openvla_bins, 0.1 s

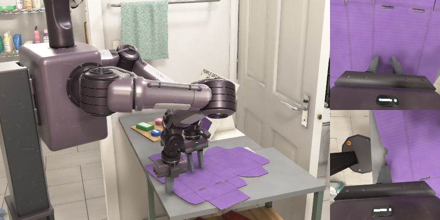R 14 286 1352, -5 90 42, 93 -12 36, 0. L 127 230 1502, 13 98 17, -85 20 -48, 36. Base. Camera 716, -4 -95 -32

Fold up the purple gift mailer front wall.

129 126 127 142 125 132 0 128 128 128 128 128 128 84 128 128 128
